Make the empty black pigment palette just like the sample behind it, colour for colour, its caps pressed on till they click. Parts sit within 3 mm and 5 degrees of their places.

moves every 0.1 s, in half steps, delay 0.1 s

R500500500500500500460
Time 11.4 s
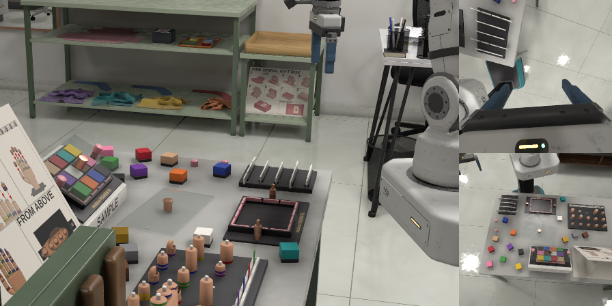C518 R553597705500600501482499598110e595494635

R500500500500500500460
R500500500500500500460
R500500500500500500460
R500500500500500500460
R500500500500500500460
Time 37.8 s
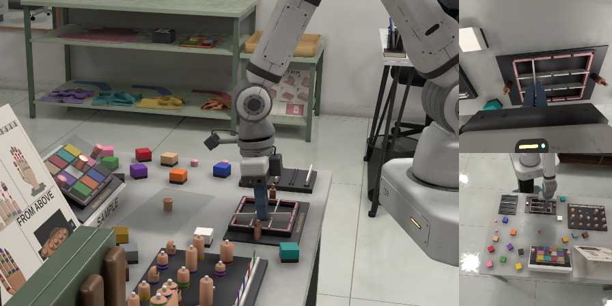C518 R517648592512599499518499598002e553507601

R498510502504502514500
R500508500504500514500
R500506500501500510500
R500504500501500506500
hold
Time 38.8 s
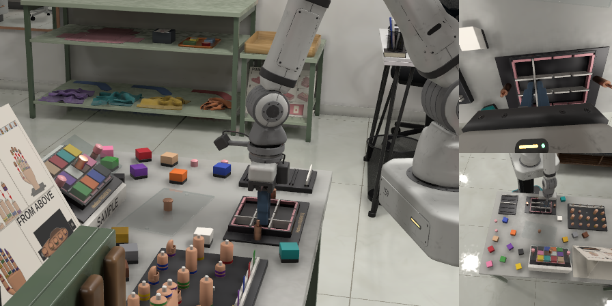C518 R517650592500600501518499598012e555507600

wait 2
R500488500
R500476502500498500500
R503458512500492500500
R505448524500484500503
R510450547500468500500
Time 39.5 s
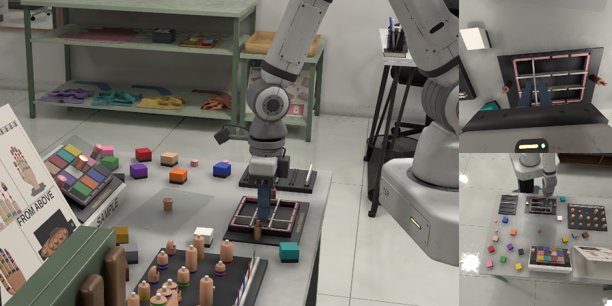C518 R517646593500600501516499599013e558504601

R512464571500452500500
R517482593500438500500
R516494605500430500500
R519500611500426500500
R519500611500424500500
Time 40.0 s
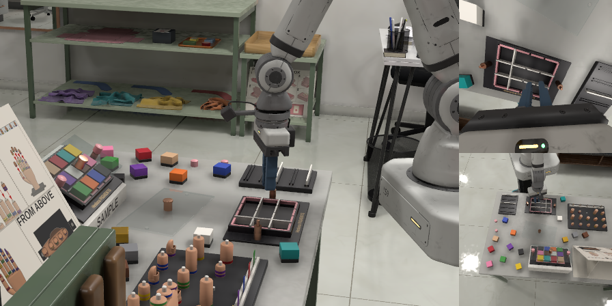C518 R520638611499600500474500597015e567499611

R519500611500424500500
R519500611502424500500
R519504611502424500500
R519508609502424500500
R516514601502430500500
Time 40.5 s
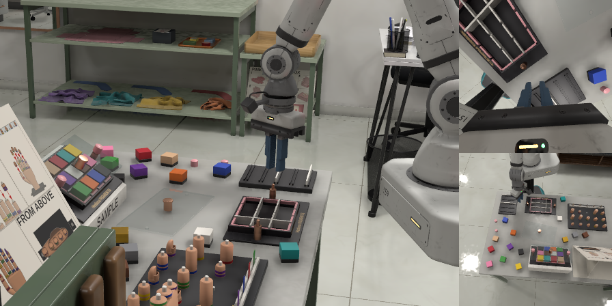C518 R524638638499600500421500561016e569499624

R515520589502440500500
R511518563502456500500
R507512541500472500500
R502506520
R501502508502496500500
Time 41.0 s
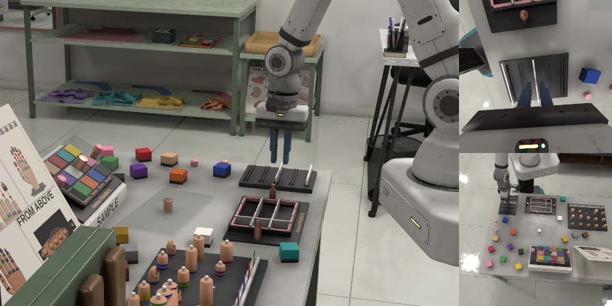C518 R528642657500600500402500520016e568502635

hold
R500500498
hold
R498506500
R500512498
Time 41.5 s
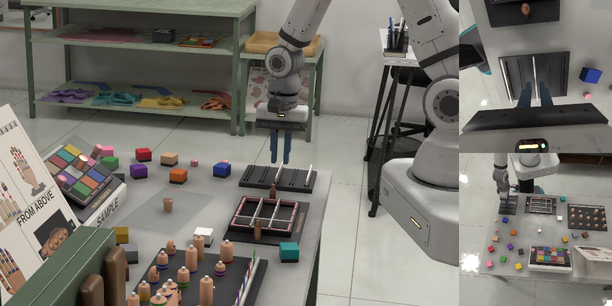C518 R528642658500600500402500518016e567502635

R500520498
R500528498
R500526498500500500497
R500518500
R500508500
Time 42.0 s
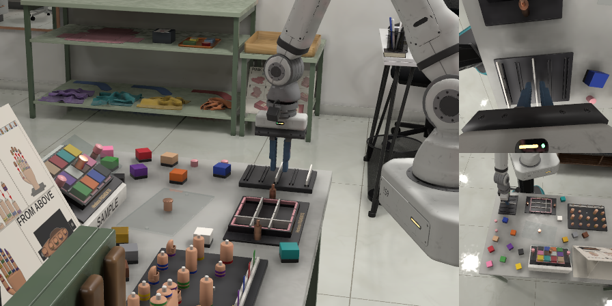C518 R527647657500600500402500518016e563505637

hold
hold
R500500500500500500487
hold
hold
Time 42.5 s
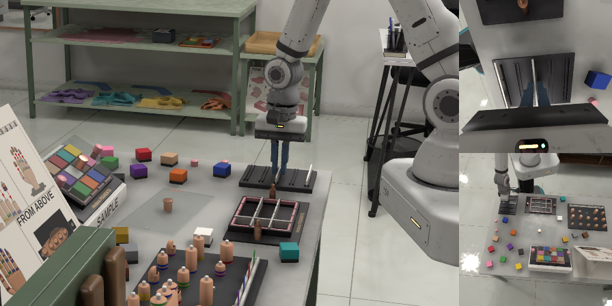C518 R527648657500600500402500518004e562505638

hold
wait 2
R500484500
R500464498
R499438490500506500500
R497426478500516498500
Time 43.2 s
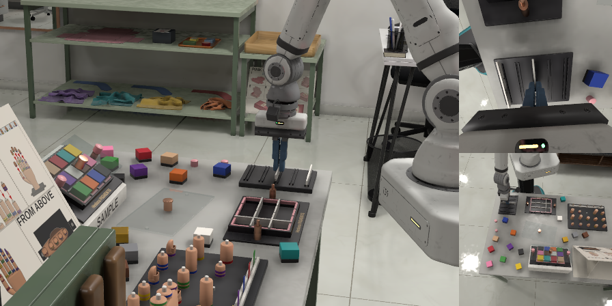C518 R527645657500600500402500518002e565504636

R495432458502534498500
R491450441502548496500
R487474421503562494500
R484490411503570494500
R485500405503576494500
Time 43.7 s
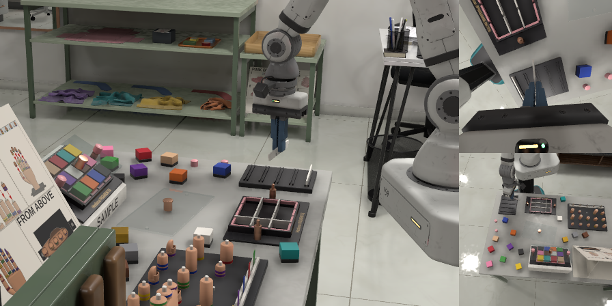C518 R526631646502600502412501548002e574497625

R485502405502576496500
R485506405504576496500
R483514405503576494500
R483528405503576494500
R483542405502576496500
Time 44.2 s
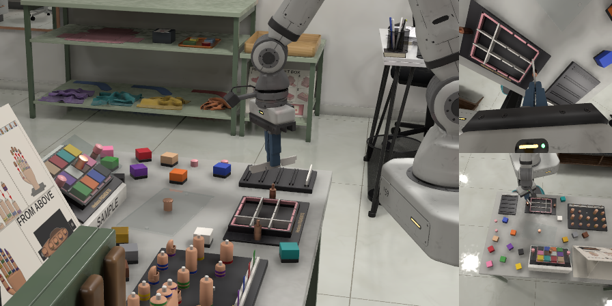C518 R522632622508600502459501591002e570498615

R486548413502570496500
R487548425502560496500
R490538447500544498500
R492524465500528500500
R498510484500514500500
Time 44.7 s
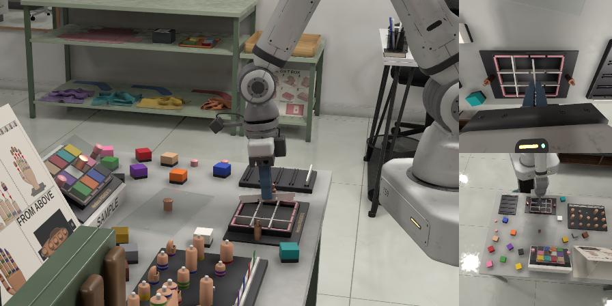C518 R519643603513599499512499599002e558504607

hold
hold
hold
R500500500
R500504500
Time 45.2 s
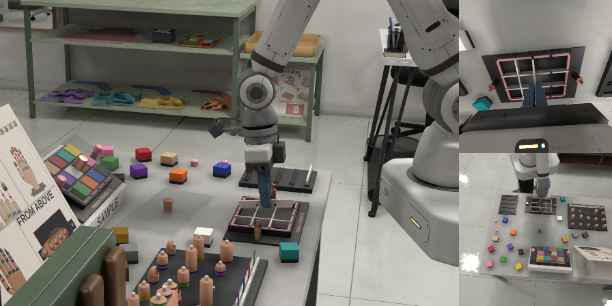C518 R518644601512599498518499598002e557505606

R498510500
R498514500
R498512500
R500510502
R498506502
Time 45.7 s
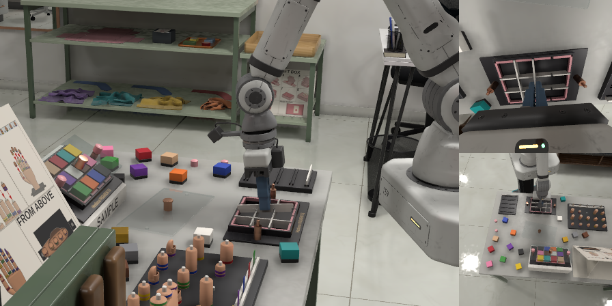C518 R518647601512599498518499598002e555506606

R498506500500500502500
R498506500501500508500
R498510500501500512500
R498512500504500514500
R498510500504500514500
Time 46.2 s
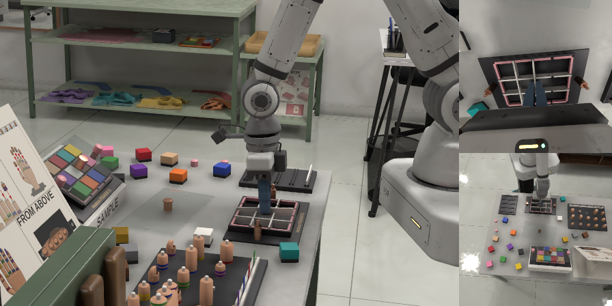C518 R518649601507600499518500598002e554506606

R498508500503500512500
R500506500501500508500
hold
R500500500500500502500
R500500500
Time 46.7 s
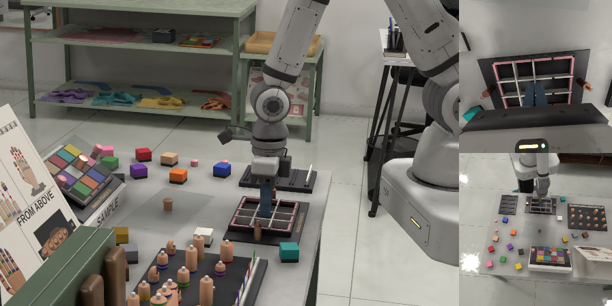C518 R518650601500600500518500598002e555506605

hold
R500500500500500500511
hold
hold
hold
hold
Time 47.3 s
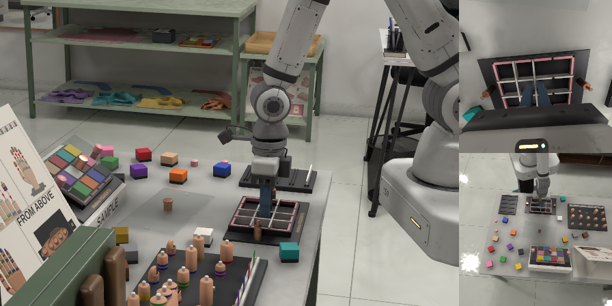C518 R518650601500600500518500598013e555506605

hold
R500488500
R500474502
R505458509500492500500
R511450521500484500503
R519452540500468500500
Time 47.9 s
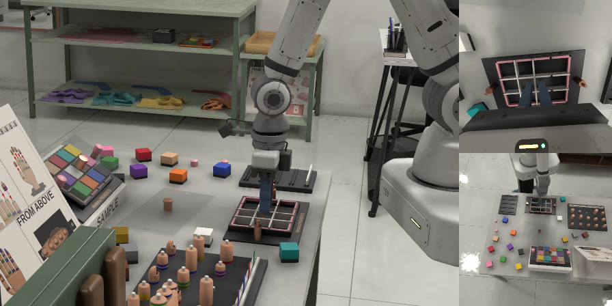C518 R518646601500600500517500599013e559503606

R529464557500452500500
R539482574500436500500
R542494584500428500500
R545498589500426498500
R545500589500424500500
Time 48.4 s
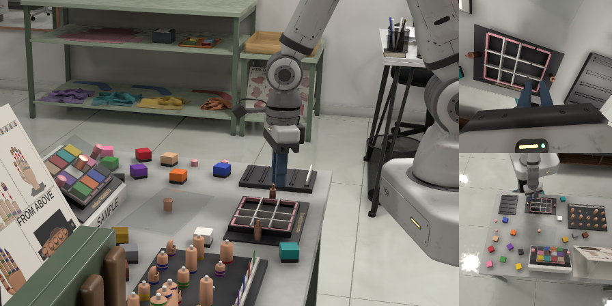C518 R526638616499600500474500597016e570498614

R545500589502424500500
R545502589502424500500
R545504589502424500500
R545508589500424500500
R540514582502430500500
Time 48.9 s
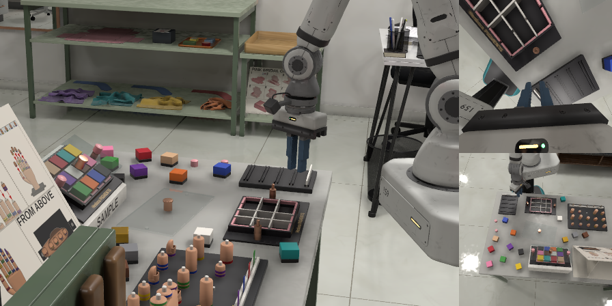C518 R537639638500600499421500561016e576496624

R534518570502440500500
R524518552502456500500
R516512532502472500500
R506506515
hold
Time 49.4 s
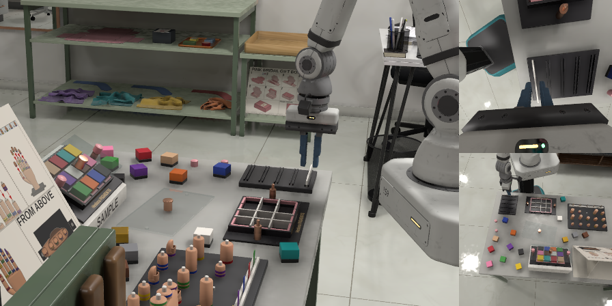C518 R544642654500600500402500520016e576498633

R500500502500500500500
hold
hold
hold
R498508500
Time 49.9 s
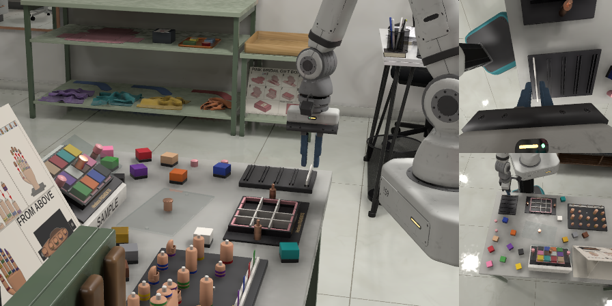C518 R544642654500600500402500518016e576498634

R498518502
R500526502
R500528500500500500497
R500522500
R500514500
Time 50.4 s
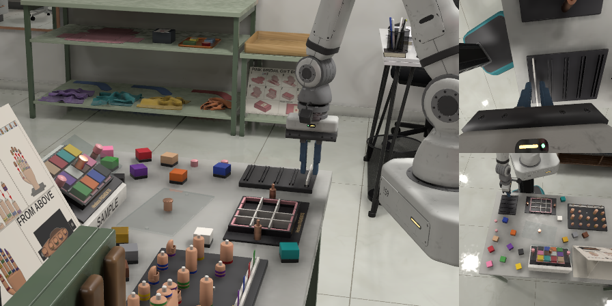C518 R544647654500600500402500518016e572501637

hold
hold
hold
R500500500500500500487
hold
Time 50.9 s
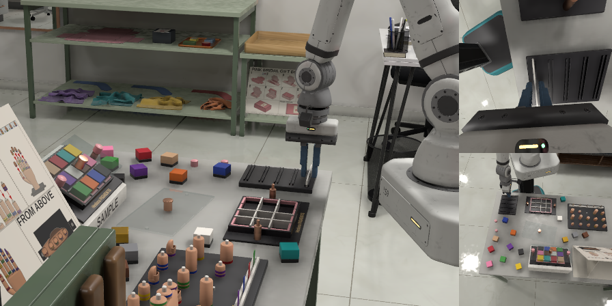C518 R544649654500600500402500518009e570502638

hold
hold
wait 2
R500482500
R498464498500502500500
R497440492500508500500
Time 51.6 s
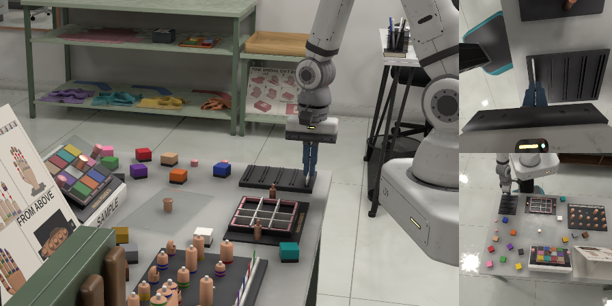C518 R544647654500600500402500518002e571501637

R492428483502516498500
R482432468502532496500
R472448453502548496500
R465474440502562496500
R462490430504570496500
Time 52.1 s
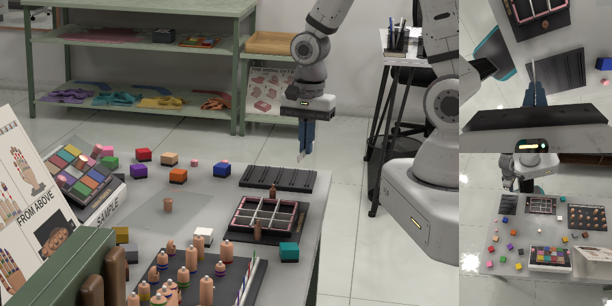C518 R540632647502600501410501543002e583494625

R459500424503574494500
R457502425503576494500
R459506426503576494500
R459514424504576496500
R459530424502576496500
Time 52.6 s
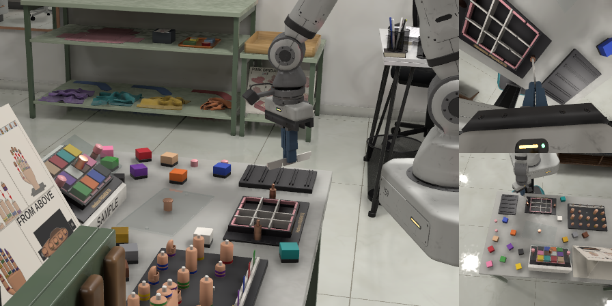C518 R530632629508600502453502588002e577495618

R457542425502576496500
R460548432502570496500
R467548439502560496500
R477538458502544498500
R485524474500528500500
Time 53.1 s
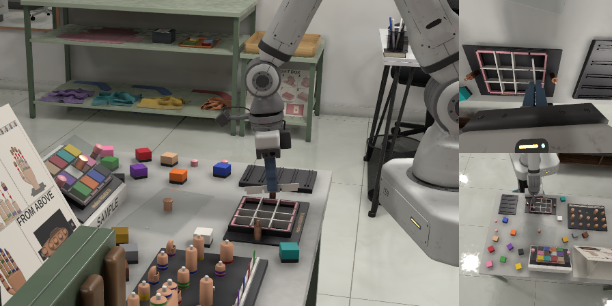C518 R521642612512599499509500600002e561502612

R494510487500514500500
hold
R500502500
hold
hold
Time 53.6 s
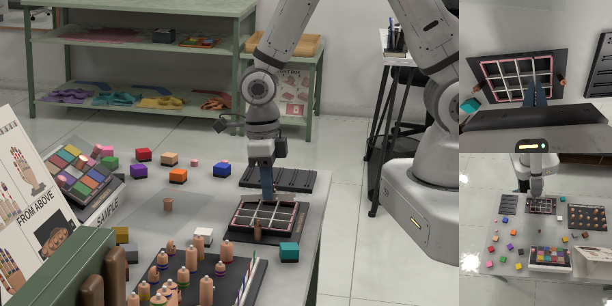C518 R520645609512599498518500598002e557504611

R500506500
R502512500
R502514500
R500512500
hold
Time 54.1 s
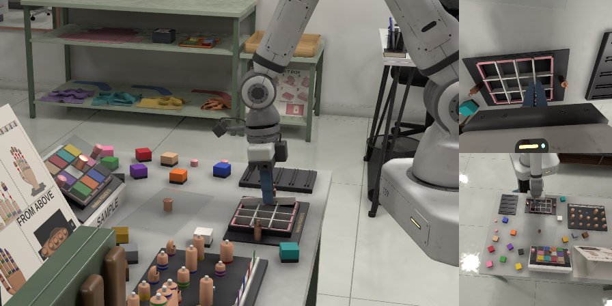C518 R520647609512599498518500598002e555505611

R498504502
R498506502501500506500
R498510500503500510500
R498512500504500514500
R498512500504500514500
